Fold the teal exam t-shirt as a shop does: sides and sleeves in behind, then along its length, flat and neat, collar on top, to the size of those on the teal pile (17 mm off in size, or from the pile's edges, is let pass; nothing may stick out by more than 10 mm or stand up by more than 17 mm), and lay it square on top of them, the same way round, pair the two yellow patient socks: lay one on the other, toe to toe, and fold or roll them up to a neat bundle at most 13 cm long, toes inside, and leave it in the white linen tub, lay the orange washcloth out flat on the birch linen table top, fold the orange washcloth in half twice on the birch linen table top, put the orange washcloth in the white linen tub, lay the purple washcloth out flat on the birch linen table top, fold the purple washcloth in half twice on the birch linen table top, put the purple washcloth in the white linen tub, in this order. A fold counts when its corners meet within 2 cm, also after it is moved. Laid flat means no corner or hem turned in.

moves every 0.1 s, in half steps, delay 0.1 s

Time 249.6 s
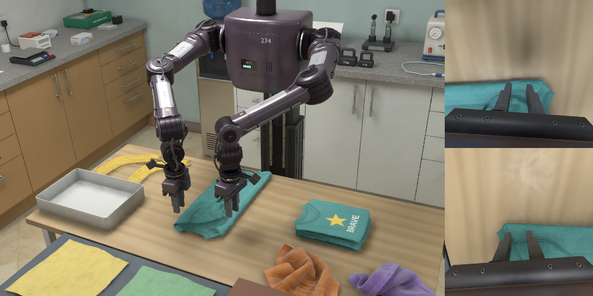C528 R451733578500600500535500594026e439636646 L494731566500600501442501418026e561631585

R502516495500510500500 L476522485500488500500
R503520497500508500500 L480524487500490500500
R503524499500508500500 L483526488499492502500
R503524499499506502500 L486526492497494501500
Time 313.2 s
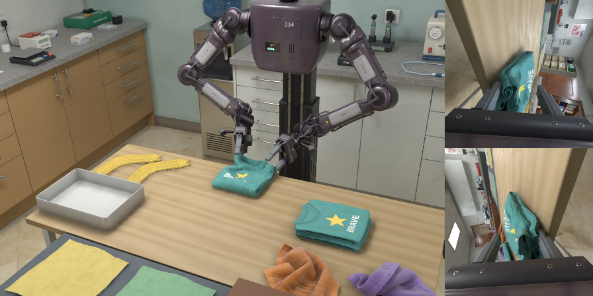C528 R502735660484535408505594534065e455678755 L531735644433534434476406476066e637677662

hold
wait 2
R499500502500500500494 L502498501500500500494
hold
hold
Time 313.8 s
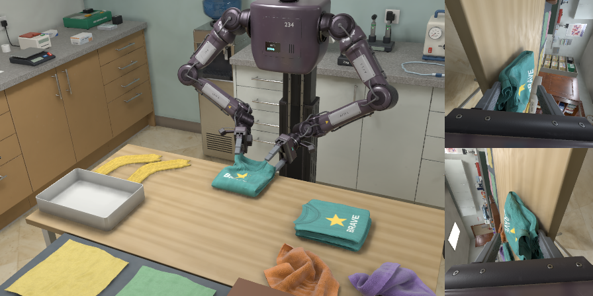C528 R502735660484535408506594534065e455678755 L531735644433534434476406476066e637676662

R502498501 L501500503
L501500503498500499494
R502498501500500500494
L499498502500500500494
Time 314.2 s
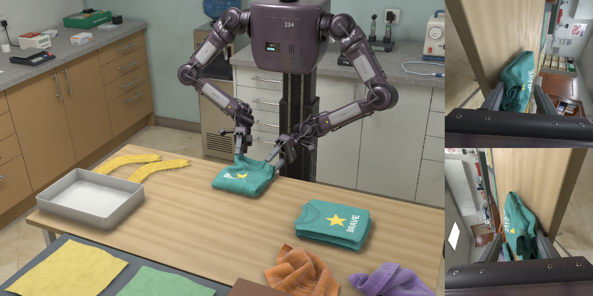C528 R502735659484535408505594534059e455678755 L531735644433534434475406476054e637677662

R501498503499500502494
L502498501500500500494
R501500503500500500494
L501500503500500500494
